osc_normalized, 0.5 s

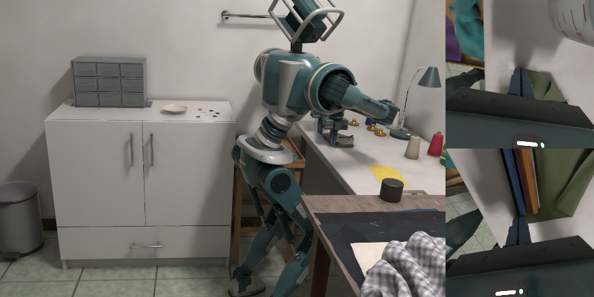R 340 105 779, 0 -1 -100, 95 -30 0, 2. L 398 292 780, 0 0 -100, 95 -31 0, 2. Base. Camera -842 -1400 1416, 36 87 -35, 93 -37 4

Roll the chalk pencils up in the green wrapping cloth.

[-0.005, 0.006, -0.009, 0.000, 0.000, 0.000, 1.00, -0.005, 0.001, -0.013, 0.000, 0.000, 0.000, 1.00, 0.000, 0.000, 0.000]
